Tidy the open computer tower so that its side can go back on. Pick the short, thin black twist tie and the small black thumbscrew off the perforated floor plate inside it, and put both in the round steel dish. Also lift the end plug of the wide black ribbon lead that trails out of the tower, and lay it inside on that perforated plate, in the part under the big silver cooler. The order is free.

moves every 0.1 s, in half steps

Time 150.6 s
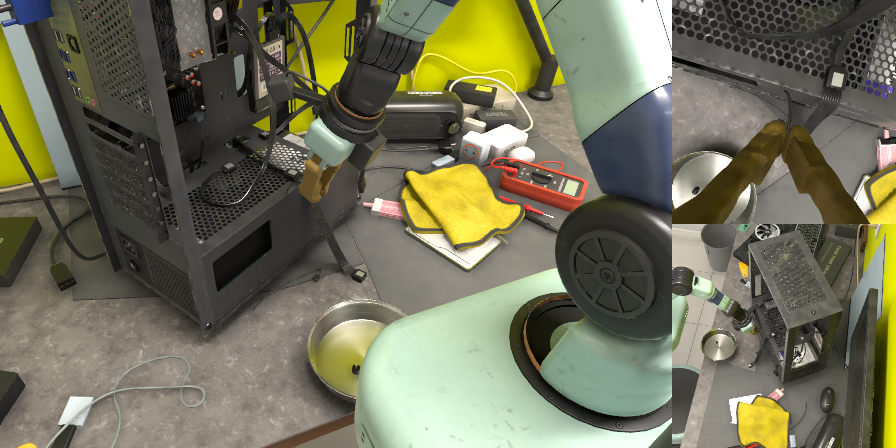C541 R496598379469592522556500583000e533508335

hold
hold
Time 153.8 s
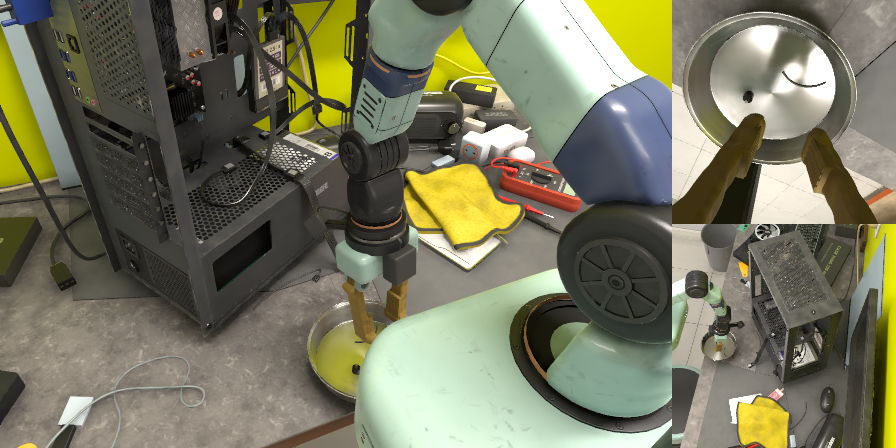C541 R518624348510599486577501564032e523519340

R492484585517482517500
R492498596521480519500
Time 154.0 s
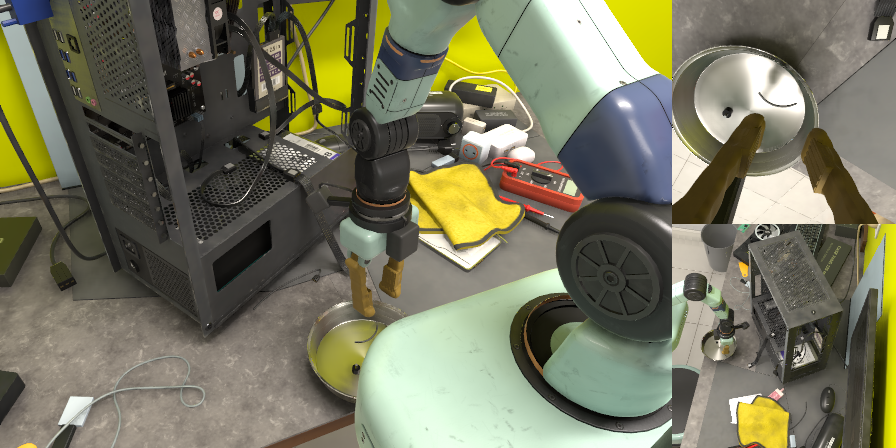C541 R518623358504600493572502569032e526518342

R492506598521480519500
R492506598522480520500
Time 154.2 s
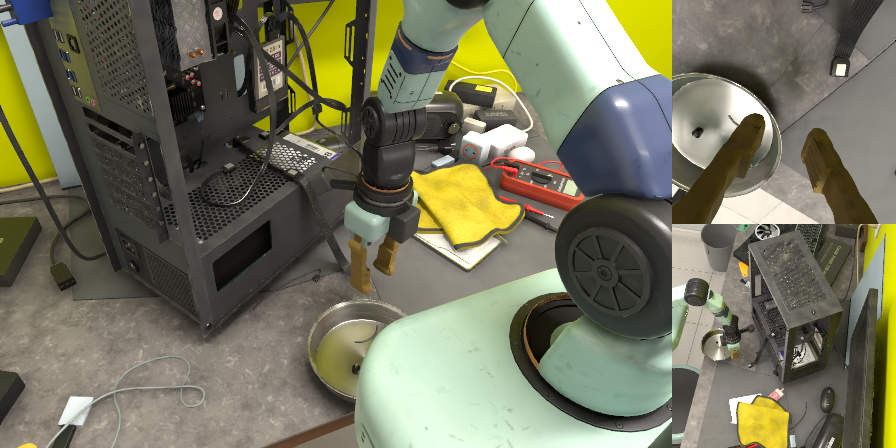C541 R517623368497600500567502574032e529519344

R491510593521480519500
R492516585519482518500
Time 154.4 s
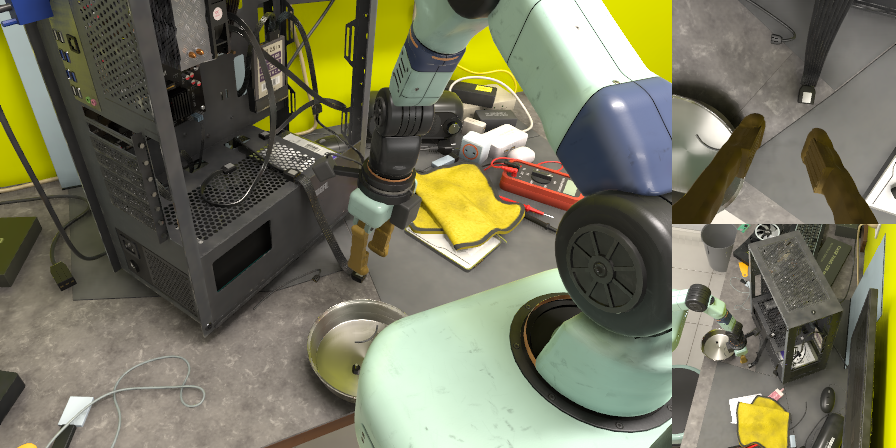C541 R516625377490599506561502579032e532522347

R493528555513490511500
R494536526
